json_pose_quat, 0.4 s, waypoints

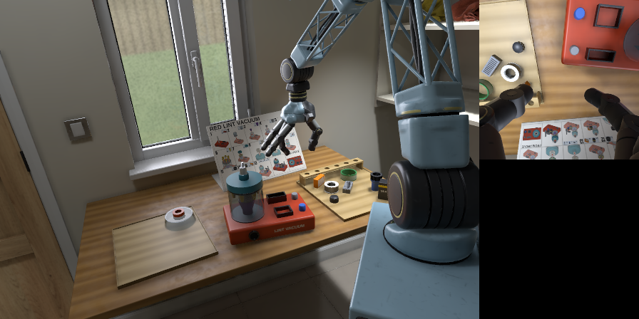R 452 -414 245, 1 0 -100, 79 62 1, 71, tips 0 -48 176, 30 125 157, 0 46 178, -30 124 157. Base. Camera 119 649 699, 44 -80 -40, -89 -44 -10
{"arm": {"position": [0.452, -0.414, 0.245], "rotation": [0.003, 0.437, 0.899, 0.002], "gripper": 0.071, "thumb": [0.000, -0.048, 0.176], "index": [0.030, 0.125, 0.157], "middle": [0.000, 0.046, 0.178], "ring": [-0.030, 0.124, 0.157]}, "base": [0.000, 0.000, 0.000]}

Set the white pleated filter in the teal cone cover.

{"arm": {"position": [0.386, -0.512, 0.124], "rotation": [0.004, 0.306, 0.952, -0.001], "thumb": [0.000, -0.049, 0.176], "index": [0.030, 0.124, 0.157], "ring": [-0.030, 0.124, 0.158]}}
